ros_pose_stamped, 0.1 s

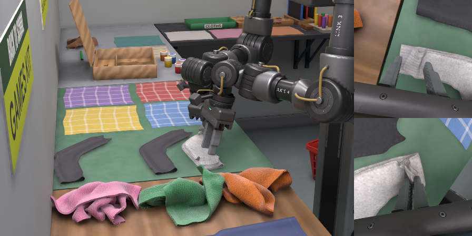R 302 -102 835, -24 -24 -94, -66 -67 34, 6. L 353 84 854, 24 2 -97, 10 -99 1, 40. Base. Camera 705 1404 1437, -18 -92 -34, -98 20 -1
right_pose: {position: {x: 0.3024, y: -0.1021, z: 0.8346}, orientation: {x: 0.911, y: -0.374, z: -0.064, w: 0.161}}
right_gripper: {position: 0.0056}
left_pose: {position: {x: 0.3529, y: 0.0841, z: 0.8544}, orientation: {x: -0.991, y: -0.052, z: -0.124, w: 0.003}}
left_gripper: {position: 0.0405}
base: {forward: 0.0000, left: 0.0000, turn_left: 0.000}

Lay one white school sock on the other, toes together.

right_pose: {position: {x: 0.3041, y: -0.0996, z: 0.8345}, orientation: {x: 0.911, y: -0.374, z: -0.064, w: 0.160}}
right_gripper: {position: 0.0072}
base: {forward: 0.0000, left: 0.0000, turn_left: -0.001}
